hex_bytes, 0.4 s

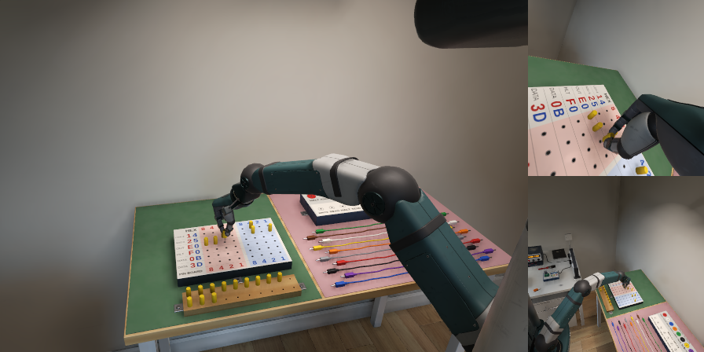R -96 618 870, 0 100 0, -67 0 74, 1, tips 15 35 124, 16 56 125, 6 45 63. Camera 692, 1 45 89, 100 -3 0

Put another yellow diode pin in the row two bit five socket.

80280889E800800800FF9800800800800800800800800800
